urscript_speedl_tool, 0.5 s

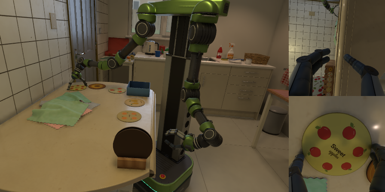R -581 560 1553, 1 100 0, 66 0 75, 126, tips 0 -90 137, 12 88 137, -12 88 138. L 167 565 834, -93 0 37, 0 100 -1, 34, tips 0 26 145, 12 -25 147, -12 -25 147. Base. Camera 1342, 2 36 93, 100 -6 0

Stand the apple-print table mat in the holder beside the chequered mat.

speedl(in_tool([0.000, 0.000, 0.000, 0.00, 0.00, 0.32]), a=5) # right
rq_move(0) # right
set_thumb([0.000, 0.000, 0.000]) # right
set_index([0.000, 0.000, 0.000]) # right
set_middle([0.000, 0.000, 0.000]) # right
speedl(in_tool([0.000, 0.000, 0.000, 0.00, 0.00, 0.00]), a=5) # left
rq_move(185) # left
set_thumb([0.000, 0.000, 0.000]) # left
set_index([0.000, 0.000, 0.000]) # left
set_middle([0.000, 0.000, 0.000]) # left
set_base([0.000, 0.000, 0.000])
